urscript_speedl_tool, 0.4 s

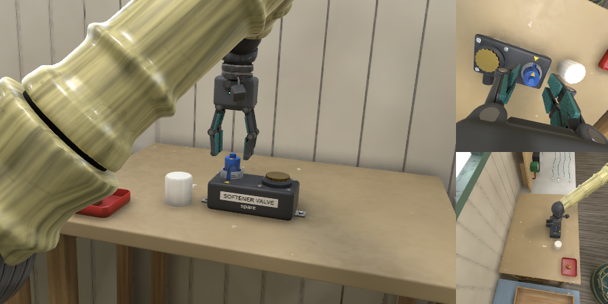R 21 259 985, -1 100 0, -97 -1 26, 56. Base. Camera 386, 1 26 96, 100 -4 0

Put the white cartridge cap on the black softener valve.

speedl(in_tool([0.022, 0.102, -0.058, 0.01, 0.01, -1.46]), a=5)
rq_move(82)
set_base([0.000, 0.000, 0.000])
